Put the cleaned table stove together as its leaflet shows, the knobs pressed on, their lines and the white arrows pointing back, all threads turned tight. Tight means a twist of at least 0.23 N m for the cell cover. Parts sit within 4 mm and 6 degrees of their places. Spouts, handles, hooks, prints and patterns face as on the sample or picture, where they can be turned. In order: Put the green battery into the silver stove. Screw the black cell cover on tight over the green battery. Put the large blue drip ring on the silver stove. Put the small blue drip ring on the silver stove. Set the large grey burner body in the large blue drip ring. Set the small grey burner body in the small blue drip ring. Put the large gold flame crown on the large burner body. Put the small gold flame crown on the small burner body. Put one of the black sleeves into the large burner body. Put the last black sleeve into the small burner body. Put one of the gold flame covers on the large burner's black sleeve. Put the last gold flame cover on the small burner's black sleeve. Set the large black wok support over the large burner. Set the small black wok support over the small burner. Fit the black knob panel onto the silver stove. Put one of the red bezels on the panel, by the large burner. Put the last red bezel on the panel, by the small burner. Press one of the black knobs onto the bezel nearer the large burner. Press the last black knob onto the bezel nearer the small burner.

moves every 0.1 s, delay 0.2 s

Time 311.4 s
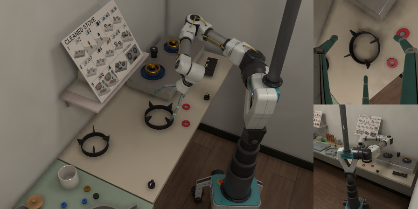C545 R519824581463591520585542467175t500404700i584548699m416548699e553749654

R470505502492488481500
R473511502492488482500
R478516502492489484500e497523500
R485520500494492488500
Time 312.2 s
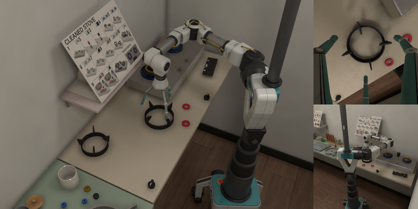C545 R505831581498600501599502486175t500404700i584548699m416548699e553758655

hold
hold
R500509499
R500520499
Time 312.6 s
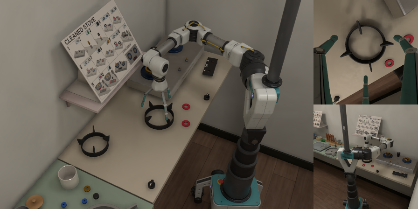C545 R505833581500600500599500487175t500404700i584548699m416548699e553759655

R500536499
R501545499
R501543499
R502534499
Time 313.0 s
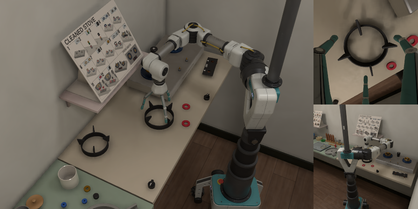C545 R504841581500600500599500487175t500404700i584548699m416548699e553762655

R501520499
hold
hold
hold
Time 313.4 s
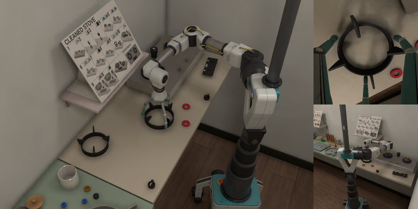C545 R505852581500600500599500487175t500404700i584548699m416548699e553767654

R501499499
hold
Rt500505500i495498500m505497500
hold
Rt500505500i496498500m504498500
Rt500505500i496497500m504498500
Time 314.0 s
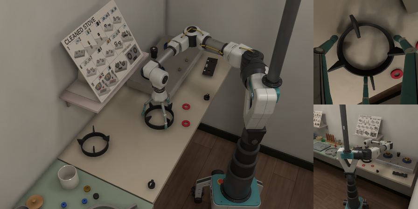C545 R505852581500600500599500487175t500406700i582547700m418547700e553768654

Rt500501500i496497500m504498500
Rt500506502i492495503m508495503
Rt500522505i474485506m527485506
Rt500537505i455474505m545474505
R501494499t500541504i448470503m551470503
R501485499m551470503
R501475499i448468503m552469503
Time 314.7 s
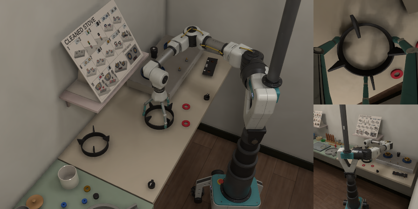C545 R504852581500600500599500487163t500412700i577545700m424544700e553768654

R501467498t500537504i449468503m551470503e502485502
R502469498e502486502
R501478498e501490501
Re501496501
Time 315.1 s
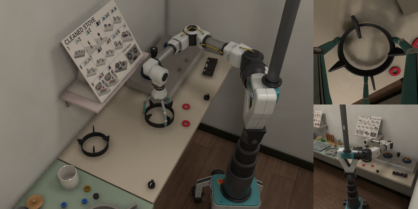C545 R505847581500600500599500487163t500414700i576546700m424545700e553766655

hold
R501496499
hold
R502496500500501500500
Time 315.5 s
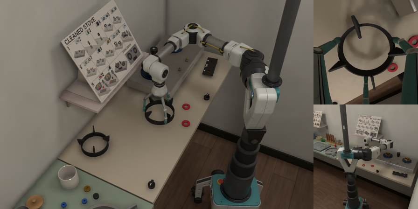C545 R504842581500600500599500487163t500414700i576546700m424545700e553763655

R506491503
R513483509500503500500m552471503
R523473518500504500500
R531465528500506500500
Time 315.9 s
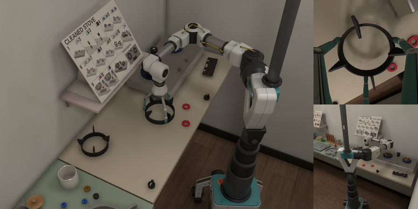C545 R505841581500600500599500486163t500414700i576546700m424545700e554763655

R536463539500506500500
R537465548500507500500
R531470556500507499500
R522473562500507499500
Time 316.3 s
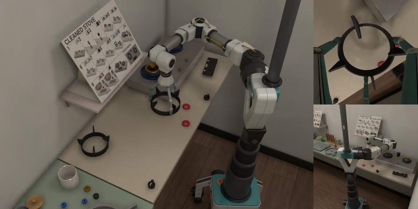C545 R514831591499600500598501480163t500414700i577546700m424545700e563760663

R508476565501507499500
R495477566501507500500e541496519
R483477564501507500500i448469503m553470503e529495513
R475477562501507500500e518495507
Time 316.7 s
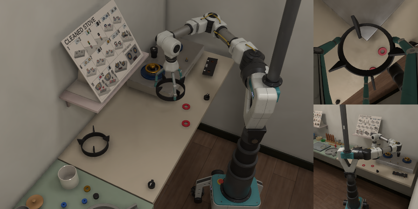C545 R520824612500600500596500472163t500414700i577546700m424545700e581758674

R468479560501507500500e507497503
R464480559501507500500m552471503e499496499
R463483559501507500500e493496497
R464485560500507500500e491496496
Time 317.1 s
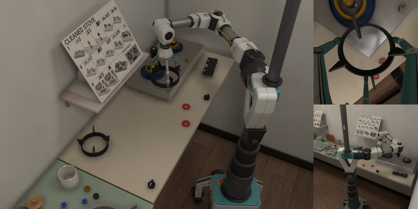C545 R512817633500600500594500465163t500414700i577546700m424545700e588757677

R467490562501507500500e490498496
R472498562501507501500e491500496
R481517550501505501500e495505498
R490534534501503501500t500536504i447470503m553471503
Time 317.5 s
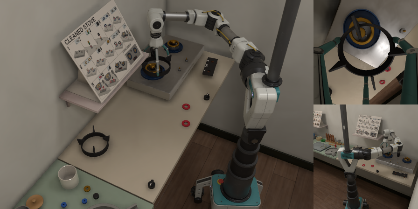C545 R499814653501600500590499457163t500414700i576546700m424545700e585755676

R496540518
R500535507
R501521501
hold
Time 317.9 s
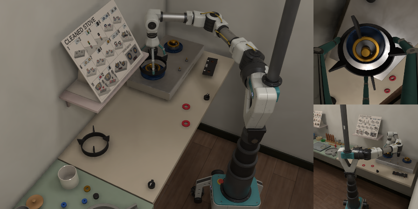C545 R495825664500600500589499454163t500414700i576546700m424545700e584758676

hold
hold
hold
Rm553472503
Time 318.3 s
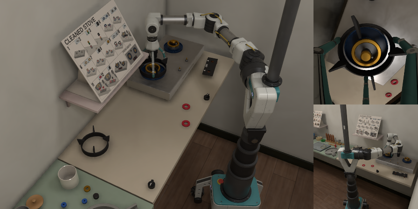C545 R495829665500600500589500454163t500414700i576546700m424545700e584759676

hold
hold
hold
R502496498
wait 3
R501498499
R500500499
R500502499
R500503498
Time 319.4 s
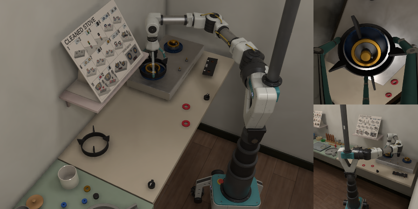C545 R495830665500600500589500454163t500414700i576546700m424545700e584760676

R501504498
R502505498
R502505498i446471503m553473503
R502504499
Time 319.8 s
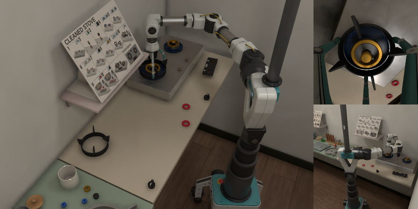C545 R495832665500600500589500454163t500414700i576546700m424545700e584760676

R501502499
hold
hold
hold
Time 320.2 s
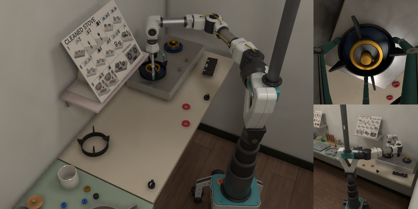C545 R495834665500600500589500454163t500415700i576546700m424546700e584761676

hold
R502498498t500518503i473485505m527487505
Rt500499500i500500501m500500501
Ri501500500m499500500
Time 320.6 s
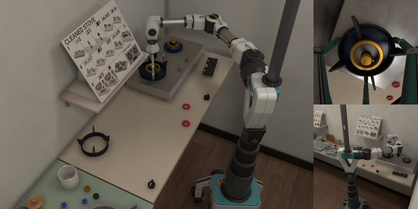C545 R495834665500600500589500454163t500415700i576547700m424546700e584761676

Rt500499500i501500500m499500500
R501498499t500499500i501501500m499500500
Rt500498500i501501500m498501500
Rt500492500i503501500m496502500
Ri503500500m497501500
Rm498500500
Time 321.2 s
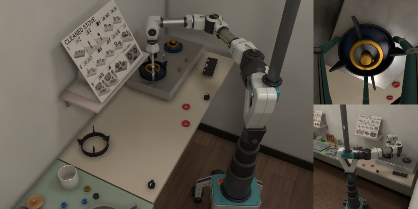C545 R495834665500600500589500454170t500411700i580548699m420547700e584761676

Ri501499500
R501497499
R501494498
R501490498
R501486498
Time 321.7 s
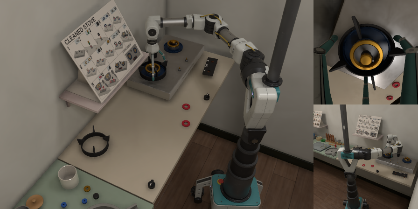C545 R495834665500600500589500454175t500404700i583548699m417548699e584761676

R501487499
hold
hold
R501497499
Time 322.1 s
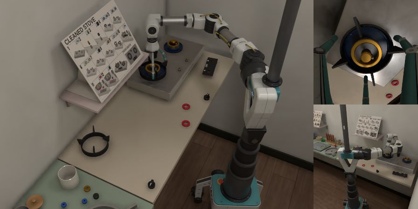C545 R495831665500600500589500454175t500404700i583548699m417548699e584760676

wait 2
R501489498
R501477498
R502459497
R505447494500500501500
